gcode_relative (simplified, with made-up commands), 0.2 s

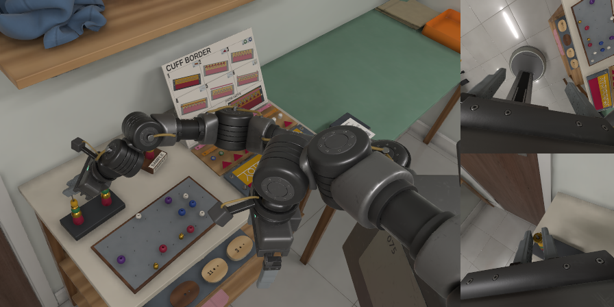R 784 -395 176, 69 -13 -71, -18 -98 0, 18. L 382 -56 446, 0 0 -100, 0 -100 0, 110. Base. Camera 536 291 1060, -15 -67 -73, -99 9 12

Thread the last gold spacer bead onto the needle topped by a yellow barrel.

T1 G91 G1 X-0.4 Y-0.2 Z-21.0 A0.0 B0.0 C0.0 S12.0
